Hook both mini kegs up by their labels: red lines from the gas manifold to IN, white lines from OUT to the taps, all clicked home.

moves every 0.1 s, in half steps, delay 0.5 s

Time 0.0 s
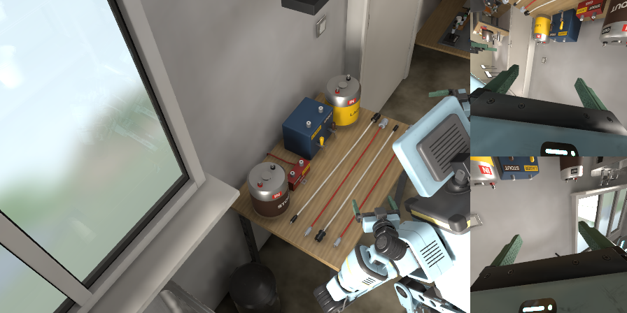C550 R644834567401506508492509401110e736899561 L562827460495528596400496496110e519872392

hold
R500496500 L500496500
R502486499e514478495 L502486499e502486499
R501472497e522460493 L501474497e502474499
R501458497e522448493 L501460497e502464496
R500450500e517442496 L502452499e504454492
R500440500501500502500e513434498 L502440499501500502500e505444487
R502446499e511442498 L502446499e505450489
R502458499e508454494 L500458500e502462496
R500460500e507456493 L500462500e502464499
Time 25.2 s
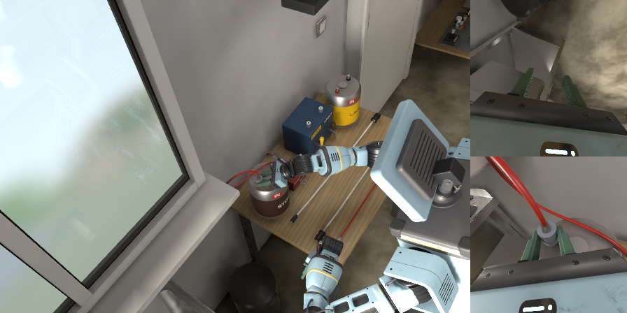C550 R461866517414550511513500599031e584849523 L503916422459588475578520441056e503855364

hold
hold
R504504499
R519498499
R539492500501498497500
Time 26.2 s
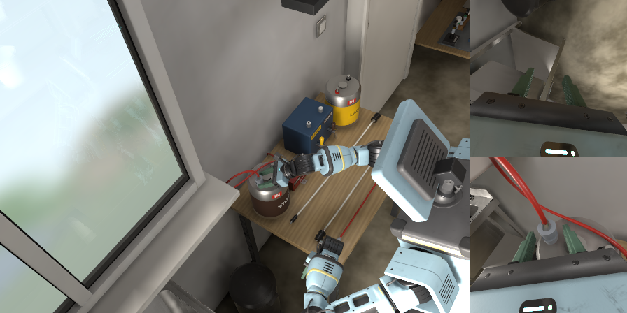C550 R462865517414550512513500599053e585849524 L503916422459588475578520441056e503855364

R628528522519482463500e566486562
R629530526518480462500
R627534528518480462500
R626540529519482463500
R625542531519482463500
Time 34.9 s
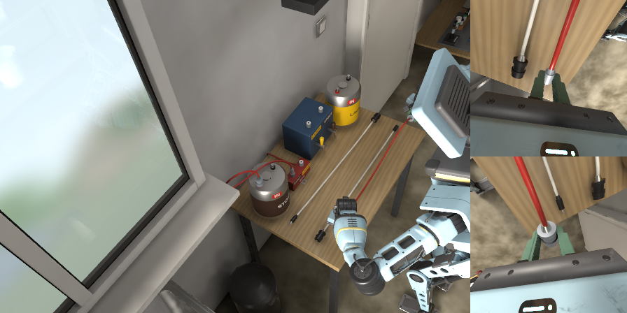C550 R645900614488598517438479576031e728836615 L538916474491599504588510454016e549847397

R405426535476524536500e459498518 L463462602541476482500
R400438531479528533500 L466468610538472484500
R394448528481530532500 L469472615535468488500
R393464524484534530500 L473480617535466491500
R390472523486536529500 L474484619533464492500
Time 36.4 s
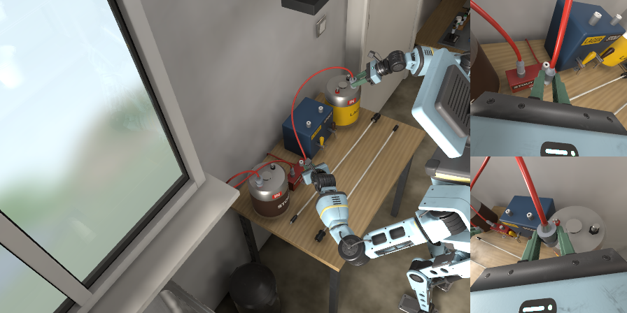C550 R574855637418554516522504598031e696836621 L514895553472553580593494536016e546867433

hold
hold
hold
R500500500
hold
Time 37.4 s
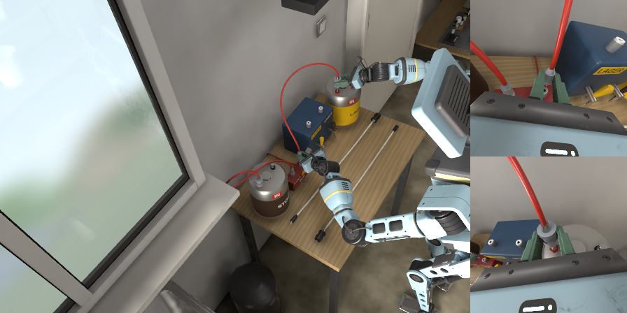C550 R560856644419545538543500590031e681842619 L508896568449544574582500557016e553876453

R500520500 L501524497
R500520500 L502524499
R500516500 L500516500
R500512500 L497516499
L497510499
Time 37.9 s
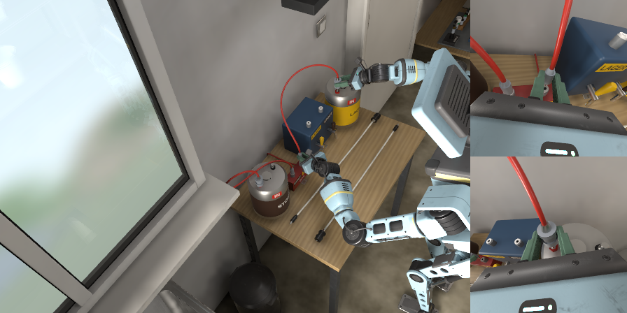C550 R560859644419545538543500590031e681843619 L508899568449544574582500557016e554877453

L497510499
hold
hold
hold
R500518500498500497500 L498516501496500498500
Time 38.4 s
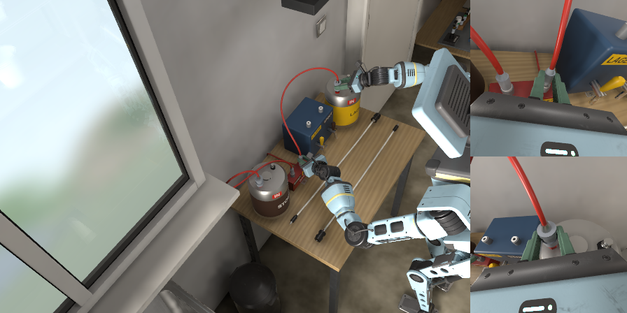C550 R560862644419544539543500590031e681845619 L509903568449543574583500556016e556879452

R500528500497500495500e497498499 L498526501495500496500
R498538501497500492500 L498534501495500496500
R498542501496500491500 L499540503492498496500
R498552501493500490500 L499540503
R498558501492500488500
R498552501
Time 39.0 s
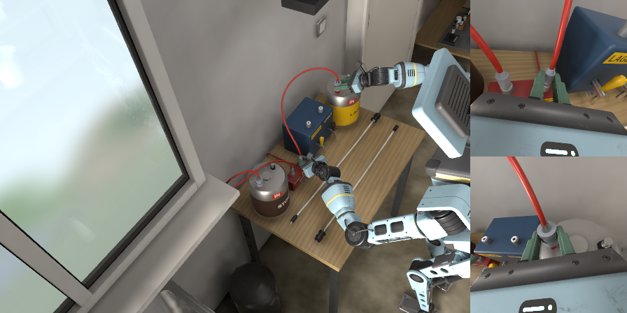C550 R560863644419544539543500590031e681845618 L509904568449544574583500556016e556880453

R498552501
hold
hold
R498522501497500492500 L498514501497500495500
R500496500501500497500 L500496500499500498500
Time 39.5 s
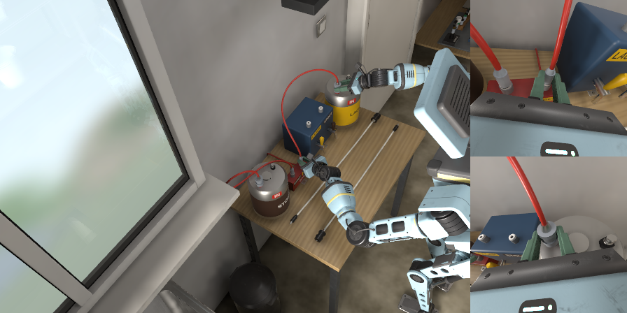C550 R560865644419545538543500590031e681845618 L509905568449544574582501557016e557880454

R500490500 L500492500
L500490500
L500490500502500499500
R500490500501500502500
hold
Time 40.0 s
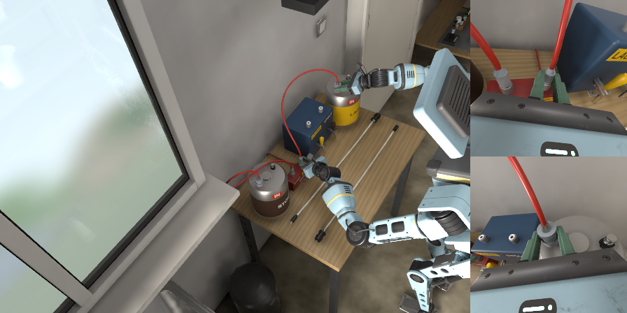C550 R560865644419544538543500590031e681846618 L509905568449544574582501557016e557880454

hold
hold
R502494499502500503517 L500496500504500502518
R502498499502500503521 L500500500504500502522
R502510499500500500500
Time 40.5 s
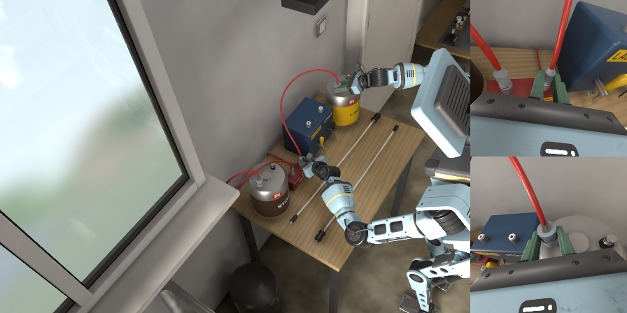C550 R560865644420546538543500590031e681845618 L509905568449545573582500557016e556880453

hold
hold
R503502498 L503504498
R514498493501498497500 L508498487496502501500
R530494487502496492500 L514492474491506501500
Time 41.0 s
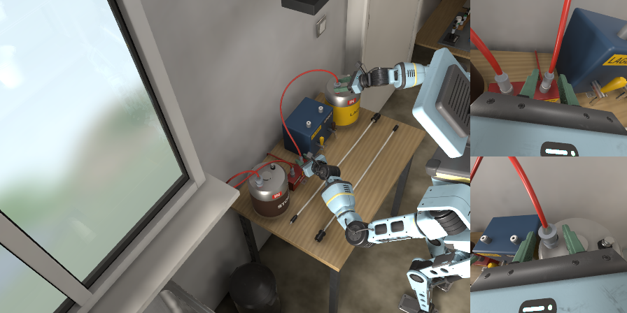C550 R560864644419545539543500590052e682845618 L508904568449544574582500557038e556880453

R549490479507490481500 L521484459481510503500
R563492472509484470503e545458513 L527482448467516505518
R569502470512480461500e541454511 L527484440458522506500e452438458
R570516472513476455500 L522490437452524508500
R568526476514474452500 L516492434450526508500
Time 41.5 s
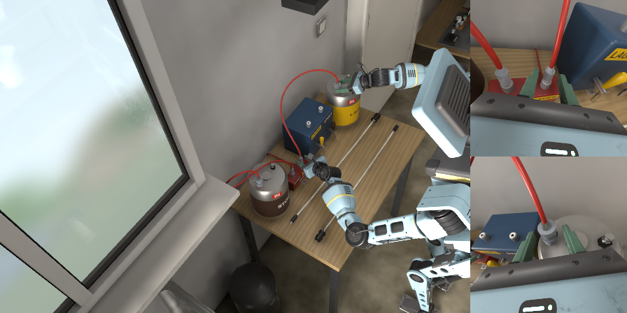C550 R562865643420546538542499591052e683845619 L510905566449545573583501556038e556880452

R566540480512474451500 L513500433450526508500
R563548482512474451500 L505500432450526508500
R558552485514476452500 L499504431450524508500
R553560489514476452500 L493506430450524508500
R546562493515474454500 L488508429450524508500
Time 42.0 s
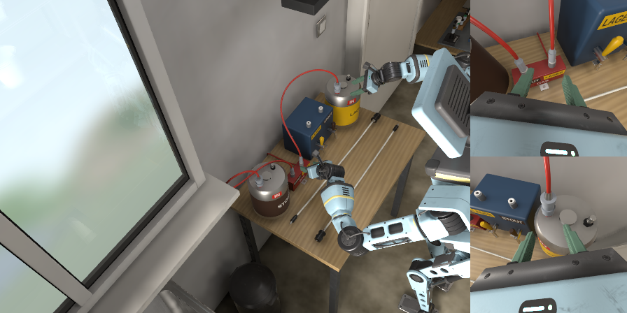C550 R579865636432566531523478595055e693836621 L516900551458566562590522538056e547868441

R541566496515474454500e476498500 L482512430451526509500
R540568499514476452500 L477516434451526509500
R534568501514476452500 L474520436450524508500
R531568503514476452500 L471524440451524509500
R528570505516476453500 L468530445452524508500
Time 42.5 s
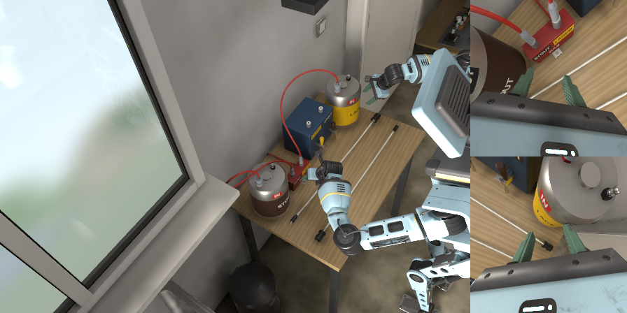C550 R595879632459587529487463592055e695833621 L516901532464586535593538502056e541856436

R522568507516476453500 L464534450452524508500
R516568509513476455500 L465538459452522508500
R509564510513478458500e441516484 L466542467455522509500e502498539
R507552510510484469500 L472536480468516507500
R503534508508490480500 L482524491479510505500
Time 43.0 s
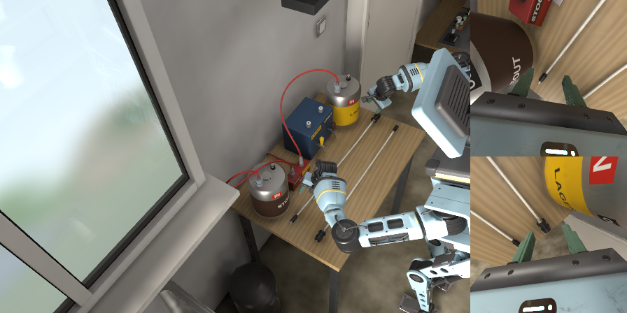C550 R604897632492593536451465580055e686835621 L509905515462593502586536464056e539850437

R502518503503494491500 L495514496489506502500
L499506498
hold
hold
R500510507496502498494 L492510496497500495482
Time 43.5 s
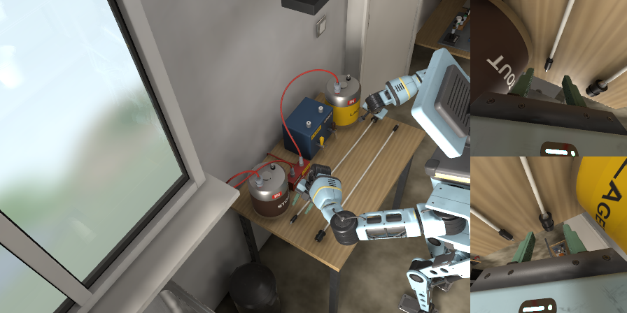C550 R607913635517586547427479565055e671840617 L500914506455586476575522438056e539849445

R504520517494502494500 L484522491493500490478
R510534525493502493500 L477538487489500488500
R513542527494502492500 L474546484488500486500
R512544521497502495500 L480548485
R509538513 L484542487498500497500
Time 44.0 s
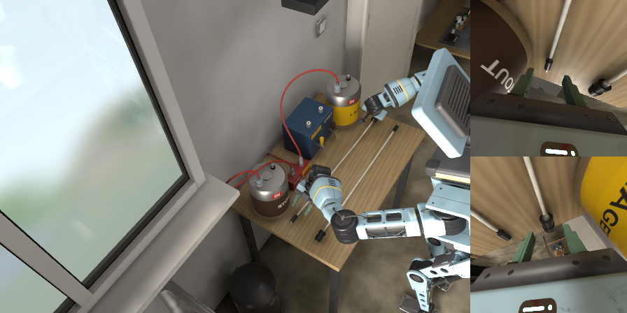C550 R607915635518586548425480563055e670841616 L500916505454585474574520436055e539850447

R507526507 L492530491
R505516504 L497518495
L501508494499500498500
R500502500 L506504494498500497500
L506504494
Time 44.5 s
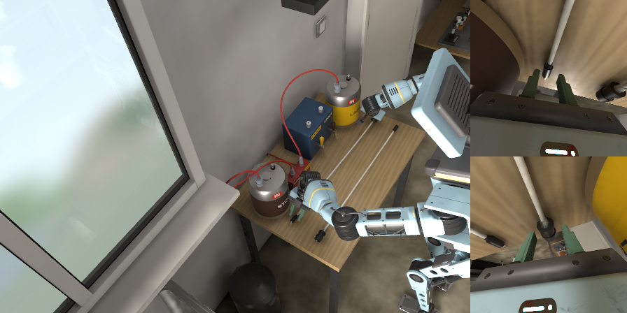C550 R610925641524587543425488566049e667846615 L494926501463587467576507435034e541853452

hold
hold
R500500500500500500460 L502502496499500498466
R500500500500500500460
R500500500500500500460 L501502497
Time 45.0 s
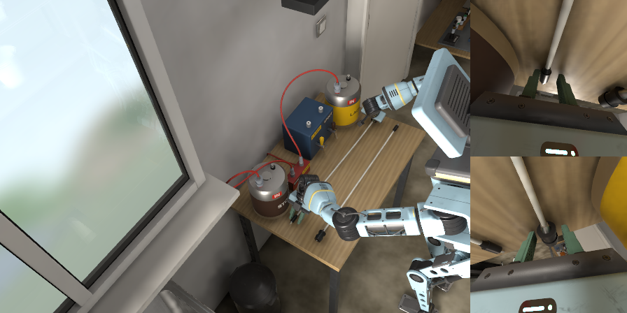C550 R611928642524587544425488566049e668848614 L494929500464587466576506435033e542855452

R500500500500500500490
R498500501500500500490
R500500500500500500490
hold
R500500500
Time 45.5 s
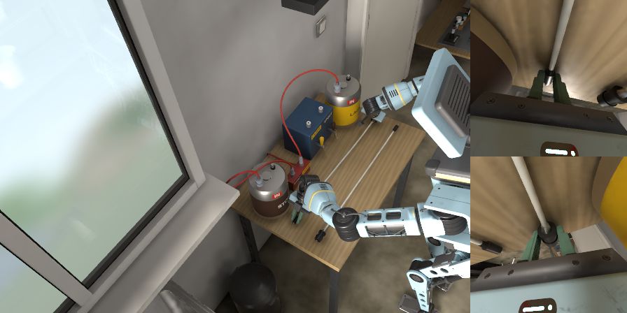C550 R611928642524587544425488565032e667848614 L495930499465587466576505435017e542856452

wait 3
R498484497494502506500 L501486502506498498500
R496464493490504514500 L504468507515496494500
R496434493485508527500e553460525 L508440512527492487500
R499414496479512536500e574452527 L513422513537490480500e483462439
R502398503476516540500 L515406519543486478500
R505394511473518542500 L515402526546484476500
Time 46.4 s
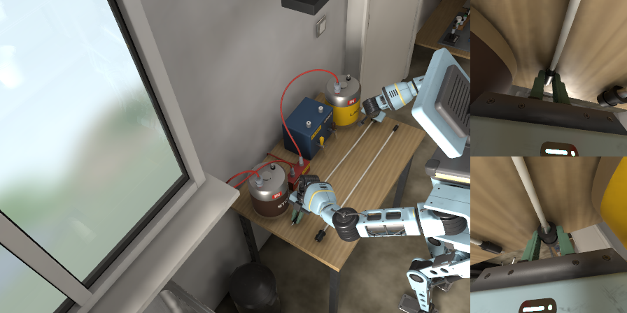C550 R611928642524587544425488565031e668848614 L495930499465587465576505435016e542855452

R505396521473518542500 L517404537546484476500
R502394528473518542500 L517404546546482476500
R496396534475520541500 L518406558545482474500
R492400539475522541500e543476500 L516410566544480475500e497486499
R486406541474522540500 L517414578544480475500e496488512
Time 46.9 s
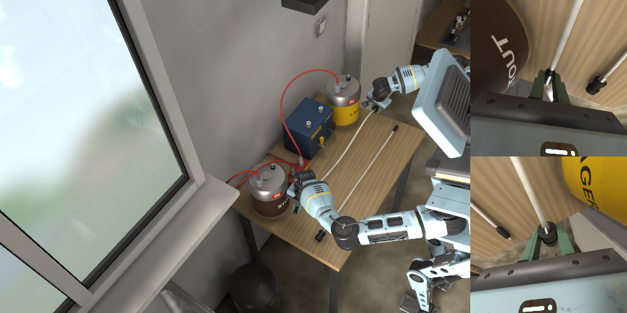C550 R610906641500597526438480575031e683838620 L498911503481598492583512445016e539848439

R481408544474524540500 L519416589544478475500
R475420538477524537500 L524426600542478476500
R468430531479526536500 L528436609539478479500
R459444521482528534500 L532450616535476484500
R452456511487530531500 L536458618532474486500
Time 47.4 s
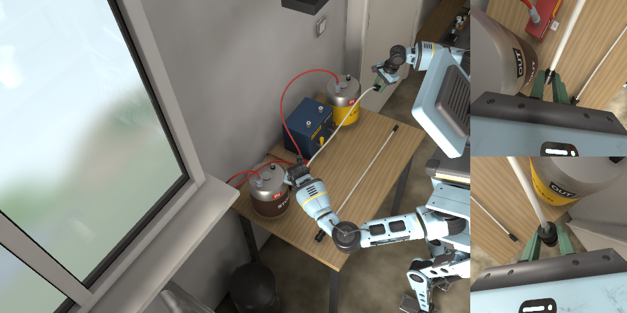C550 R610879649466594505461481590031e701831621 L502887518500595532594511466016e538844433

R448468506489532527500 L539470618530474487500e508512555
R446474503489534527500 L540478620528474488500
R446484503488534525500 L537486620525472490500
R448492506490534524500e488502501 L536492621524472493500
R447500511496536522500e484498501 L534500622522472497500
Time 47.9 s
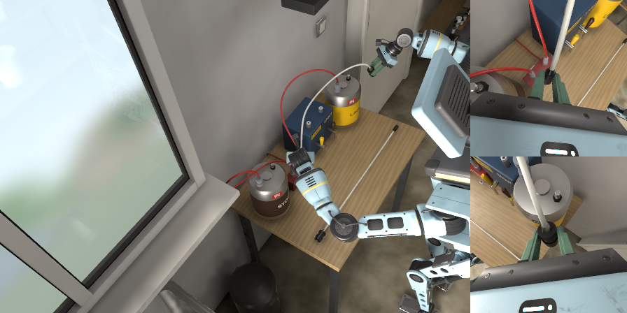C550 R601860658437578500489491599031e703830621 L509870547505577564599502490016e538845443

R448502516502538518500 L529506618518472502500
R454508521507538514500 L514510599513470508500
R462506523512538514500 L503510580509470513500
R472506516511530512500 L496510548506478513500
R483502511508522509500 L494508523505484511500
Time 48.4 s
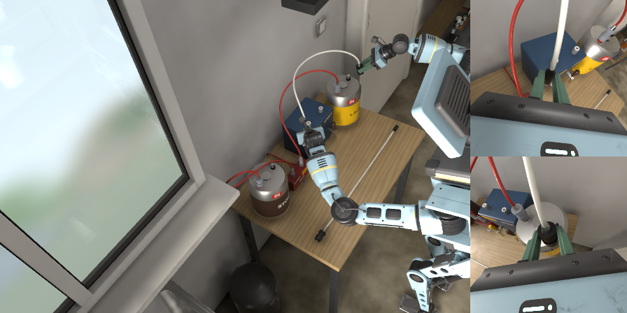C550 R589855659424564513518502598031e701831621 L518865577494561579599494512016e542848461

L492506506
R498500501501504502500
hold
hold
hold
